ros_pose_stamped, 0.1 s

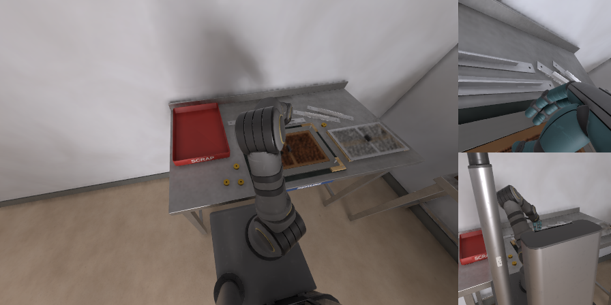R 500 -217 72, 5 0 -100, 58 -81 2, 32, tips 13 17 104, 21 61 106, 5 62 105. Base. Head -12 54. Camera 11 144 629, 57 -12 -81, -20 -98 0
pose: {position: {x: 0.4997, y: -0.2168, z: 0.0722}, orientation: {x: 0.952, y: 0.306, z: 0.023, w: 0.005}}
gripper: {position: 0.0319}
thumb: {thumb_x: 0.0130, thumb_y: 0.0171, thumb_z: 0.1044}
index: {index_x: 0.0206, index_y: 0.0614, index_z: 0.1055}
middle: {middle_x: 0.0053, middle_y: 0.0618, middle_z: 0.1052}
base: {forward: 0.0000, left: 0.0000, turn_left: 0.000}
head: {pan: -0.202, tilt: 0.950}

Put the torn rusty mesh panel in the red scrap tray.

pose: {position: {x: 0.4421, y: -0.2302, z: 0.0690}, orientation: {x: 0.992, y: 0.127, z: 0.007, w: 0.001}}
thumb: {thumb_x: 0.0131, thumb_y: 0.0171, thumb_z: 0.1044}
index: {index_x: 0.0205, index_y: 0.0616, index_z: 0.1055}
middle: {middle_x: 0.0053, middle_y: 0.0621, middle_z: 0.1050}
base: {forward: 0.0000, left: 0.0001, turn_left: 0.000}
head: {pan: -0.203, tilt: 0.949}
